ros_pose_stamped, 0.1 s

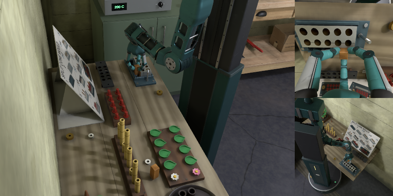R 15 -347 890, -2 1 -100, 84 54 -1, 22, tips 0 -20 152, 17 10 152, -16 9 152. Base. Camera 910 544 1741, -57 -51 -64, -70 71 6
pose: {position: {x: 0.0152, y: -0.3472, z: 0.8895}, orientation: {x: -0.478, y: -0.878, z: 0.000, w: 0.013}}
gripper: {position: 0.0218}
thumb: {thumb_x: 0.0000, thumb_y: -0.0202, thumb_z: 0.1518}
index: {index_x: 0.0167, index_y: 0.0096, index_z: 0.1524}
middle: {middle_x: -0.0158, middle_y: 0.0091, middle_z: 0.1520}
base: {forward: 0.0000, left: 0.0000, turn_left: 0.000}

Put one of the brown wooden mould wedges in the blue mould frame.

pose: {position: {x: 0.0152, y: -0.3475, z: 0.8890}, orientation: {x: -0.478, y: -0.878, z: 0.000, w: 0.013}}
gripper: {position: 0.0247}
thumb: {thumb_x: 0.0000, thumb_y: -0.0207, thumb_z: 0.1518}
index: {index_x: 0.0180, index_y: 0.0108, index_z: 0.1525}
middle: {middle_x: -0.0175, middle_y: 0.0102, middle_z: 0.1521}
